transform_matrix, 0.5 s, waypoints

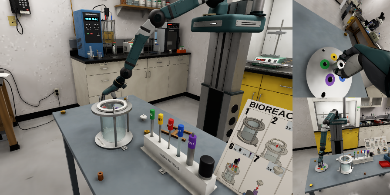R 635 -221 39, 0 0 -100, 93 -38 0, 23, tips 16 26 124, 24 63 126, 6 64 125. Base. Camera 867 817 478, -40 -85 -35, -90 43 1
matrix: 0.379 0.925 0.003 0.635 0.925 -0.379 -0.004 -0.221 -0.002 0.004 -1.000 0.039; gripper: 0.023; thumb: 0.016 0.026 0.124; index: 0.024 0.063 0.126; middle: 0.006 0.064 0.125
base: 0.000 0.000 0.000

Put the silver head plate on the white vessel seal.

matrix: 0.378 0.926 0.006 0.635 0.926 -0.378 0.000 -0.220 0.002 0.005 -1.000 0.071; gripper: 0.008; thumb: 0.018 0.055 0.113; index: 0.022 0.049 0.121; middle: 0.006 0.052 0.119
